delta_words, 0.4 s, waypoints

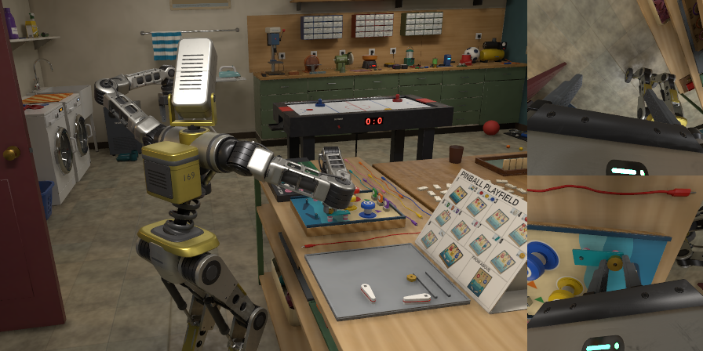R 227 659 1551, 0 100 0, -89 0 -45, 26. L -414 389 1955, 0 100 0, 76 0 -66, 110. Base. Camera 748, -1 32 95, 100 3 0

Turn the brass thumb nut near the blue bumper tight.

R right 1 up 1 away 1 cw 1 open 16 L right 0 B500500500
